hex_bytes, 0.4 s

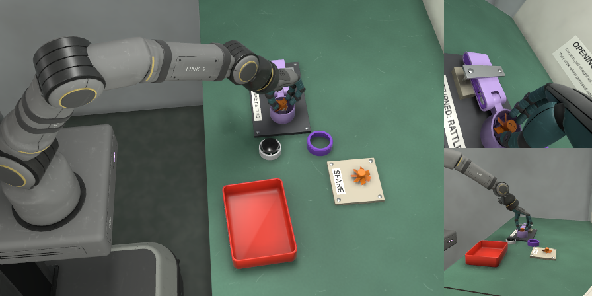R 65 927 801, 2 100 1, 87 -2 49, 22, tips 13 22 104, 18 57 106, 4 57 105. Camera 979, -5 80 59, 100 7 0

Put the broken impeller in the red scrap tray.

7FF7F9822800800800FFF7FF8428038017988028007AD801
